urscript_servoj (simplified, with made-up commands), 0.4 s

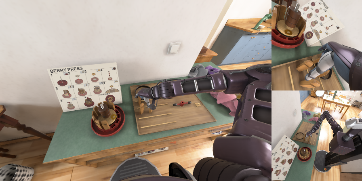R joints 106 58 -123 133 46 -42 58, 429 -112 947, 7 4 -100, 80 60 8, 61, tips 12 -11 103, 13 89 104, 5 37 63, -9 34 55, -18 33 50. Torso joints 661. Base. Camera 129 -18 1382, 67 -13 -74, -19 -98 0
servoj([1.8520, 1.0155, -2.1425, 2.3209, 0.8056, -0.7279, 1.0146])
rq_move(62)
set_thumb([0.012, -0.011, 0.103])
set_index([0.013, 0.089, 0.104])
set_middle([0.005, 0.037, 0.063])
set_ring([-0.009, 0.034, 0.055])
set_little([-0.018, 0.033, 0.050])
set_torso([0.661])
set_base([0.000, 0.000, 0.0000])

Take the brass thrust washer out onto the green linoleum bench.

servoj([1.8231, 0.9355, -2.0681, 2.3680, 0.7589, -0.8974, 1.2367])
rq_move(136)
set_thumb([0.013, 0.005, 0.097])
set_index([0.013, 0.071, 0.094])
set_middle([0.005, 0.037, 0.062])
set_little([-0.017, 0.033, 0.049])
set_torso([0.663])
